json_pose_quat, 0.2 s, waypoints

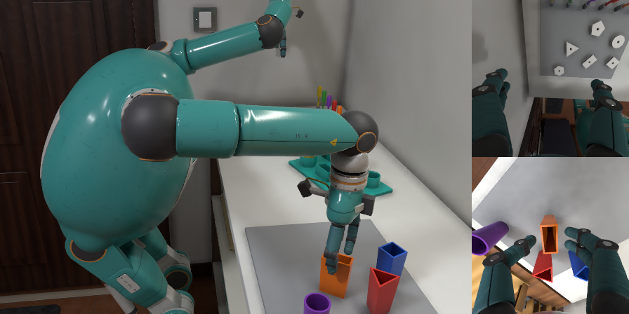R 380 -510 942, 1 1 -100, 58 81 1, 45, tips 0 -31 145, 12 30 146, -12 31 146. L 475 417 1109, 0 0 -100, 0 -100 0, 126, tips 0 75 145, 12 -74 147, -12 -74 147. Base. Camera 113 -1094 1434, 13 89 -44, 99 -14 1
{"right": {"position": [0.380, -0.510, 0.942], "rotation": [0.002, 0.305, 0.952, 0.004], "gripper": 0.045, "thumb": [0.000, -0.031, 0.145], "index": [0.012, 0.030, 0.146], "middle": [-0.012, 0.031, 0.146]}, "left": {"position": [0.475, 0.417, 1.109], "rotation": [0.000, -1.000, 0.000, 0.001], "gripper": 0.126, "thumb": [0.000, 0.075, 0.145], "index": [0.012, -0.074, 0.147], "middle": [-0.012, -0.074, 0.147]}, "base": [0.000, 0.000, 0.000]}

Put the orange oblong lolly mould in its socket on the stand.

{"right": {"position": [0.380, -0.510, 0.936], "rotation": [0.003, 0.305, 0.952, 0.004], "gripper": 0.044, "middle": [-0.012, 0.030, 0.146]}}
